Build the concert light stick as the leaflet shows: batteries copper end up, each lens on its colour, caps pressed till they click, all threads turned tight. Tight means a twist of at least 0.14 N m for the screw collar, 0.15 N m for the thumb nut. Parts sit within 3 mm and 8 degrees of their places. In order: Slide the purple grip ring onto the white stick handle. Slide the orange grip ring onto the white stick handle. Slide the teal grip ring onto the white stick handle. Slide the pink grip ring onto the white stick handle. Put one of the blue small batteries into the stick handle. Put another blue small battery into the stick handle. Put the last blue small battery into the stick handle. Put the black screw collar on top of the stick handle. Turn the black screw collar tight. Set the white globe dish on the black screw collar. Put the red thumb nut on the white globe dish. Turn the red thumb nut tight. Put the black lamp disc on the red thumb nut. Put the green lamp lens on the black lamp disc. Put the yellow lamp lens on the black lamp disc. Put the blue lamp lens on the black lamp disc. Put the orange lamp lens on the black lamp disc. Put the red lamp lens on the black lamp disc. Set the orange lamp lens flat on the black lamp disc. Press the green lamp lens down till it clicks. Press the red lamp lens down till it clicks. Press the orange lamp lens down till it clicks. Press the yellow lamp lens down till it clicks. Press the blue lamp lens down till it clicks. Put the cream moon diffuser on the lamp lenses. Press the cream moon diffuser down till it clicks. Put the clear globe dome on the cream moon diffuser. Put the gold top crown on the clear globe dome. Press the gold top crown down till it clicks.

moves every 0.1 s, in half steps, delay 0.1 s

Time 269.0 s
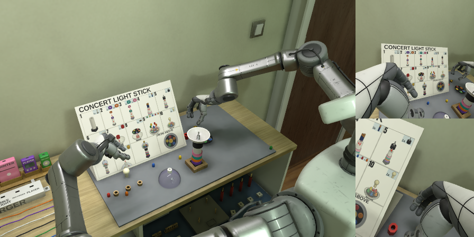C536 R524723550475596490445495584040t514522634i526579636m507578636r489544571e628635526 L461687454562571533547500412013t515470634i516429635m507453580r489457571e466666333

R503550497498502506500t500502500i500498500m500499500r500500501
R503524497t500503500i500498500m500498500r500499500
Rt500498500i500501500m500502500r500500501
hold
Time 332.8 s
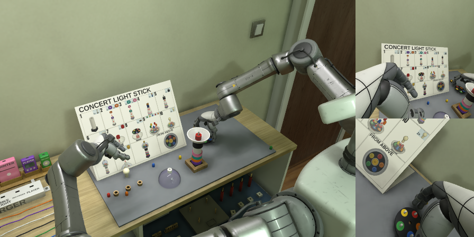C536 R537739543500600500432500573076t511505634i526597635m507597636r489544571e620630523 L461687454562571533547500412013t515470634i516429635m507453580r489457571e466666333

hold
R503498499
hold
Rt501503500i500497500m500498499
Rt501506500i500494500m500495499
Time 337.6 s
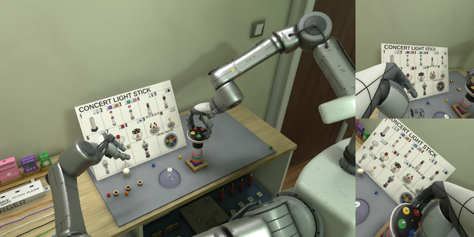C536 R526701502500600499431500573060t512513634i526588635m507590635r489547560e613600506 L461687454562571533547500412013t515470634i516429635m507453580r489457571e466666333

hold
Ri500501500m500501500
Rt500499500m500501500
Rt500497500i500503500m500503500
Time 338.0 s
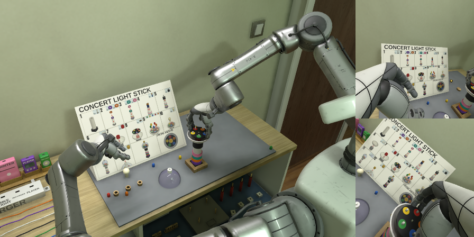C536 R526700502500600499431500573063t512511634i526589635m507591635r489547560e613600506 L461687454562571533547500412013t515470634i516429635m507453580r489457571e466666333

Rt499494500i499506500m500506500r500499503
Rt499496500m500507500r501497507
Rt500499500m500506500r501497507
Rm500501500r500498506
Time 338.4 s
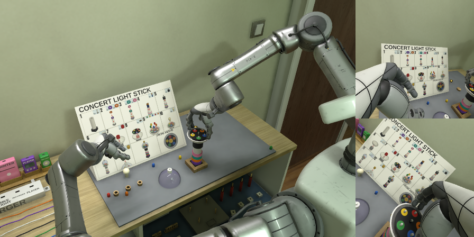C536 R526700502500600499431500573073t511506634i525595635m507597635r489545564e613600506 L461687454562571533547500412013t515470634i516429635m507453580r489457571e466666333

R503490499m500497500r500500504
R503480499r500500503
R503472499
R504472500
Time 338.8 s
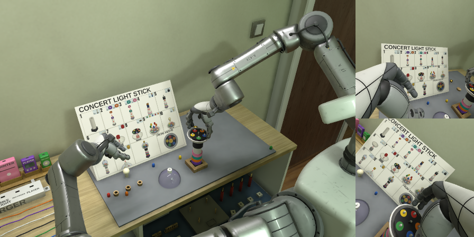C536 R526699502500600499431500573073t511507634i525595635m507596635r489544570e613599505 L461687454562571533547500412013t515470634i516429635m507453580r489457571e466666333

hold
R502494501
R502498501
hold
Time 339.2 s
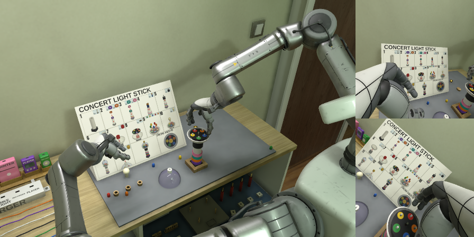C536 R526695502500600499431500573072t511507634i525595635m507596635r489543571e615598505 L461687454562571533547500412013t515470634i516429635m507453580r489457571e466666333

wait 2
Rt500499500i500501500m500499500
Rt499496501i498505501m499487498
Rt499490501i495511501m499464480
Rt498486499i493514499m500457460
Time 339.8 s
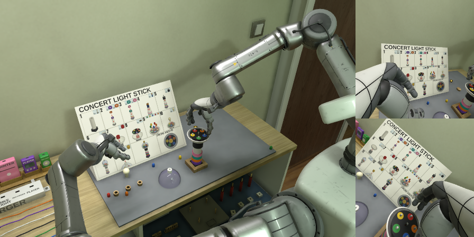C536 R526695502500600499431500573073t511505634i525597636m506592635r489543571e615598505 L461687454562571533547500412013t515470634i516429635m507453580r489457571e466666333

Rt498488499i493510498m501470456
Rm501488471
hold
Rt500499500m500499493
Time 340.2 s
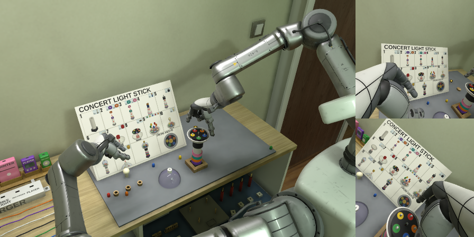C536 R526695502500600499431500573073t509491633i516612634m507548587r489543571e615598505 L461687454562571533547500412013t515470634i516429635m507453580r489457571e466666333

Rm500500495
R516500504t501507501i500497501
R539500511502500501500t501511501i500493501
R566506518t502512501i500490501e545492511
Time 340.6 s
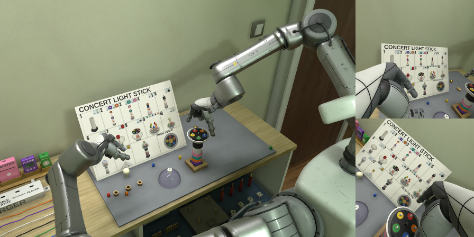C536 R527695502500600499431500573071t509492633i516611635m506547580r489543571e616598506 L461687454562571533547500412013t515470634i516429635m507453580r489457571e466666333

R587514524t502511500i500490500e562494518
R597524528t502510500i500491500e568504523
R600536529502500501500t502510500i500491500e569512526
R598542529t502510500i500490500e567518527
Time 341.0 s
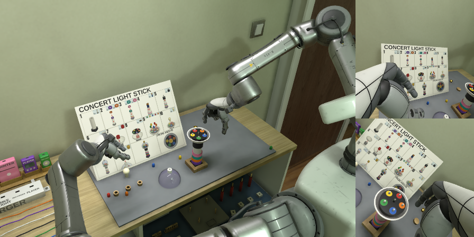C536 R543698508499600500431499573049t511507634i516598636m506547580r489543571e629596509 L461687454562571533547500412013t515470634i516429635m507453580r489457571e466666333

R595542527t502510500i500489500e568522525
R595542527t502510500i500489500e570526524
R597542528t501508500i500489500e576528520
R596542530502502501500t501507500i500489500e579532517
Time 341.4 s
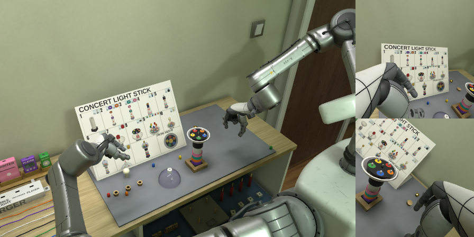C536 R564708514498600501431498572030t513519634i516584636m506547580r489543571e646601515 L461687454562571533547500412013t515470634i516429635m507453580r489457571e466666333

R597544528t501507500i500494500e585538514
R597544528t501507500i500494500e600552514
R595542527t501503500i500495500e611564508
R597542528502500501500t500499500i500498500e614564496
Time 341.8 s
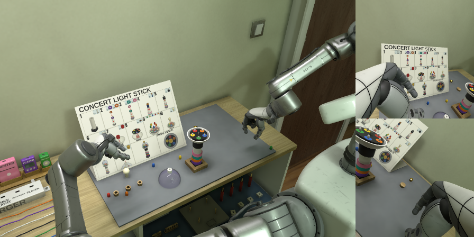C536 R584718521498600502432497573016t515528634i516575636m506547580r489543571e666610518 L461687454562571533547500412013t515470634i516429635m507453580r489457571e466666333

R596542530t500504499i500493498m500500499e612560484
R595542527t500501500i500499499m500500501e600550475
R593542526t500502500i500497500m500500501e591544467
R579536523502500501500t500505499i501494499m500500499r500500498
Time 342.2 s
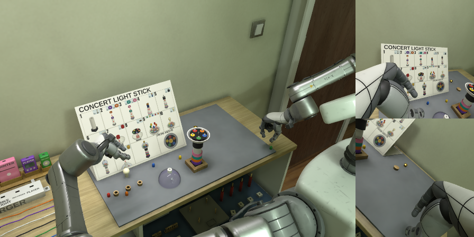C536 R605727527497600502432496573010t515531634i517569635m507547579r489543571e691622515 L461687454562571533547500412013t515470634i516429635m507453580r489457571e466666333

R560526517t501511497i502487497m500500496r500500497
R537514510t500499500i499503500m500501500r500500501
R516506504
Rt499493502
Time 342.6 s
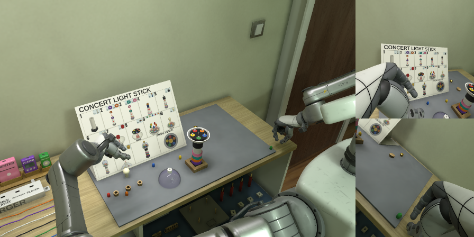C536 R618733531497600503431495573001t517537632i518562633m507547578r489543569e704627509 L461687454562571533547500412013t515470634i516429635m507453580r489457571e466666333

R501498498m500500501
hold
R493502497
R476508495
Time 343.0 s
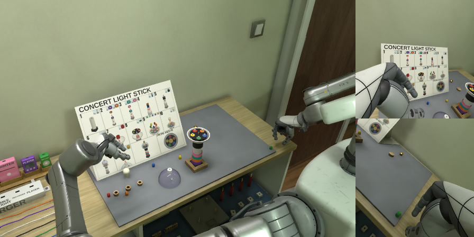C536 R619733532497600503432496573012t515530634i516570635m507547580r489544571e704627509 L461687454562571533547500412013t515470634i516429635m507453580r489457571e466666333

R465518495
R465526495
R476528495
R489526496
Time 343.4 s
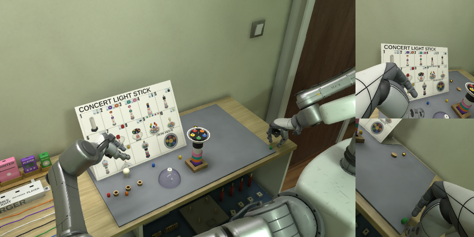C536 R612737531497600503432496573012t515530634i516570635m507547580r489544571e696629515 L461687454562571533547500412013t515470634i516429635m507453580r489457571e466666333

R499520497
hold
hold
hold
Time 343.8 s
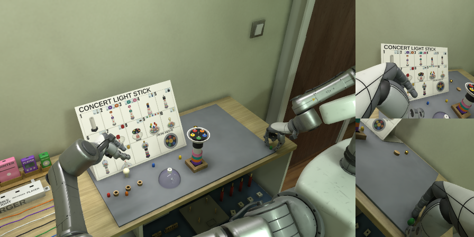C536 R611742530497600503432496573012t515530634i516570635m507547580r489544571e693632517 L461687454562571533547500412013t515470634i516429635m507453580r489457571e466666333

hold
hold
hold
R501500498
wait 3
Rt501504500i500499501
Rt501506500i500497501
Ri500496500
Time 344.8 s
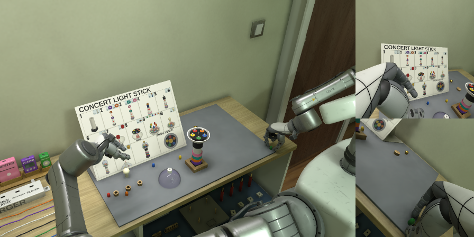C536 R611742530497600503432496573010t516532634i516570636m507547580r489544571e693632517 L461687454562571533547500412013t515470634i516429635m507453580r489457571e466666333

Rt501505500i501493500
Rt501504500i501494500
Rt501504500i501494500
Rt500501499i500497499
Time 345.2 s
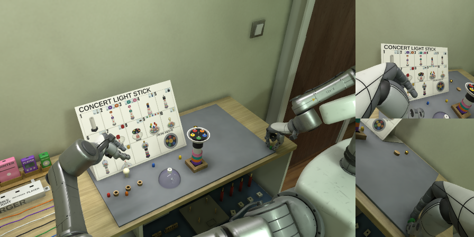C536 R610742530497600503432496573002t516538635i517564636m507547580r489544571e693632517 L461687454562571533547500412013t515470634i516429635m507453580r489457571e466666333

Rt501505498i501493497m500500499r500500499
Rt501510497i502490496m500500496r500500497
Rt501512496i502489496
R497488497t501512496i501490497m500500497r500500497
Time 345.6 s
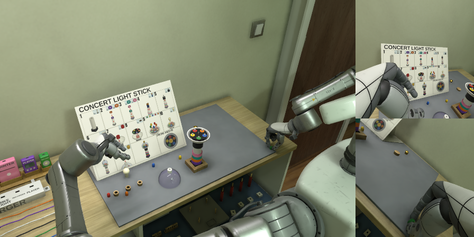C536 R611742530497600503432496573000t516538634i518561635m507548578r489544569e693632517 L461687454562571533547500412013t515470634i516429635m507453580r489457571e466666333

R490470494t501512497m500500497r500500497
R470454488t501511497m500500497r500500497
R444446478t501511497m500500497r500500497
R428444471t501511496m500500497r500501497
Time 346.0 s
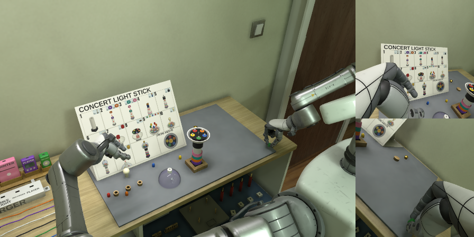C536 R606735529497600503432495573000t517539634i517562636m507548574r489544566e692630517 L461687454562571533547500412013t515470634i516429635m507453580r489457571e466666333

R423444467
R423442467t501511496m500500497r500501497
R423442467t501510497m500500497
R423444467
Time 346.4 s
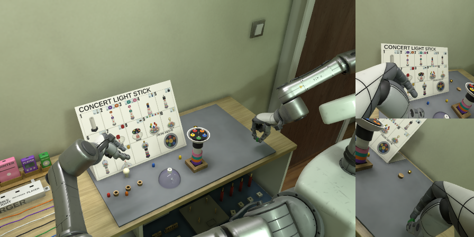C536 R589723522497600503432496573000t517539634i517562636m507548571r489545562e679625521 L461687454562571533547500412013t515470634i516429635m507453580r489457571e466666333

R423444467t501511497m500501498r500501499e419466509
R423442467t501511496m500501498e418462502
R424442470t501511496r500502499
R425442468t501511496
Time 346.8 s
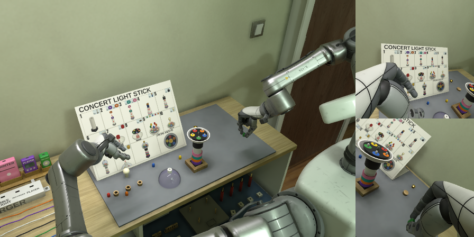C536 R571710514497600503432496573001t517538634i517562636m507549568r489546561e662617522 L461687454562571533547500412013t515470634i516429635m507453580r489457571e466666333

R425442468t501511497
R423448467
R420454468e418474484
R415462466
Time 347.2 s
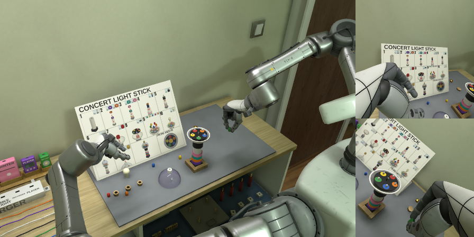C536 R554699507497600503432496573001t517538634i517562636m507549568r489547560e646611520 L461687454562571533547500412013t515470634i516429635m507453580r489457571e466666333

R413474463
R413484463
R415492466
R430504470
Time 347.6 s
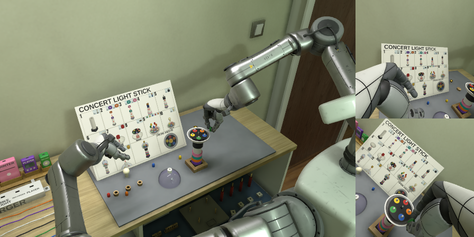C536 R534694499498600503432496573001t517538634i517562636m507549568r489547560e627608516 L461687454562571533547500412013t515470634i516429635m507453580r489457571e466666333

R456514480t501511496
R480514490t501511496
Rt501511496
R503500499t501511497
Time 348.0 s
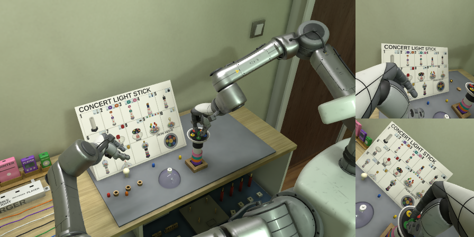C536 R525696496497600503432496573001t517539634i517562636m507549568r489547560e615610513 L461687454562571533547500412013t515470634i516429635m507453580r489457571e466666333

Rt501511497
Rt501511497
R502500501498500499500t501511497
R504500501497500497500t501511496
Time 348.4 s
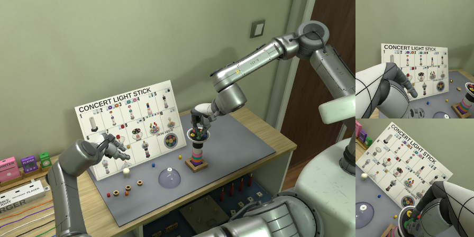C536 R525697495497600503432496573001t517538634i517562636m507549568r489547560e615610513 L461687454562571533547500412013t515470634i516429635m507453580r489457571e466666333

R504504501495500496500t501511496
R502508501t501511496e494504500
R502510501t501511497
R503508499t501511497
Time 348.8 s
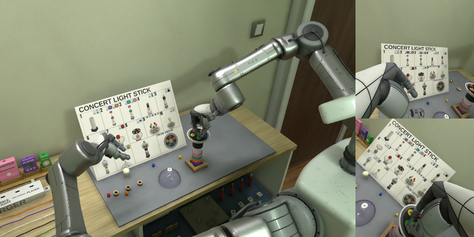C536 R525698496499600500431499573001t517539634i517562636m507549568r489547560e614611513 L461687454562571533547500412013t515470634i516429635m507453580r489457571e466666333

R503506499t501511497
Rt501511496
Rt501511496
Rt501511497
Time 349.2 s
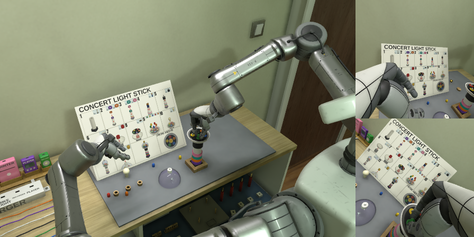C536 R525699496499600500431499573001t517539634i517562636m507549568r489547560e614611513 L461687454562571533547500412013t515470634i516429635m507453580r489457571e466666333

Rt501511497
R504498500500502500500t500505498i501495498 L510504508499502504500
Rt500500499i500500501 L522518526496508509500t500495499i501505499m500500499r500500499
R503498499500502500500i500501500 L537534547493514517500t500500501i500501500m500500501r500499500
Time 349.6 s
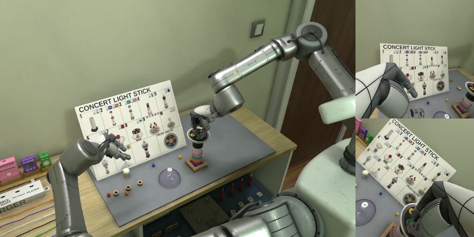C536 R525699496499600500432499573001t516538634i517562636m507549568r489547560e614611513 L462688455561572532546500411013t515470634i516429635m507453580r489457571e466666334

R502498501500504500500t500499500 L550546563493518523500t500498500i500502500m500500501r500500499
Ri500500499 L558554571491520527500t500494499i500506499m500500498r500500498
R504496500500504500500t500499500i500501499 L560556571493522529500t500501500i500499500m500499500r500501500
R508484501499502502500t499495500i499506500m500500501r500500501 L560554571494522530500m500500501r500500501
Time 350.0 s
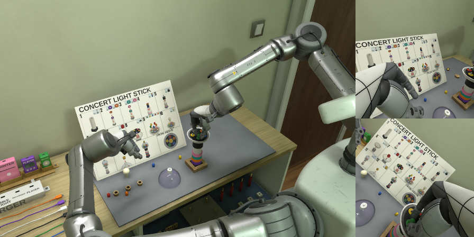C536 R525699496500600500434499575003t516536634i517563636m507549567r489547560e613611513 L472700469552584519532501405005t516465633i517434635m507453579r489456570e463670348

R515466506498500506500t499494500i499507500m500500502r500498505 L562554572494522530500
R534458522491496512500m500498507r500499505 L562556572494522530500
R558460543481492520500t500499500m500497507r500499506 L562556570496522531500
R578472559475490525500m500499507r500499505 L564556573500522532500
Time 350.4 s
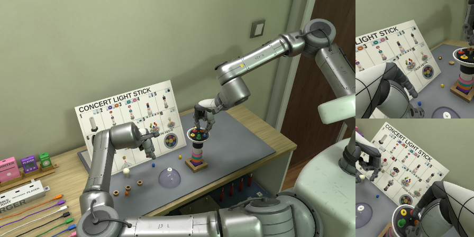C536 R529693499494600496433499574012t515531634i516570635m507547572r489546565e621609515 L483713484534594507515502401012t515469634i517430635m507453581r489457571e462673368

R590484566474490526500r500498505 L564556573500522532500e517506593
R593494569472490527500m499501504 L561556569501520530500e517480593
R593500569471490525500r500499502 L558556566503520529500e519466592
R593502569471490525500m500500502 L549548554505518526500e522476580
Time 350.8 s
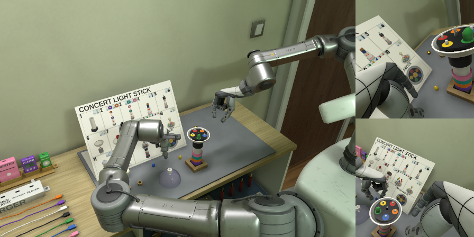C536 R547690513476594475427500569011t515531634i516571635m507547578r489544570e656618523 L496726500513599503498503400012t515469634i517430635m507453581r489456571e465673388

R591502569471490525500 L538536541505514519500e521492560
R581504562475492525500m500500501 L523522524504508512500e516502536
R562508550479494520500 L510508508e509506516
R545512537481494516500 Le502500505
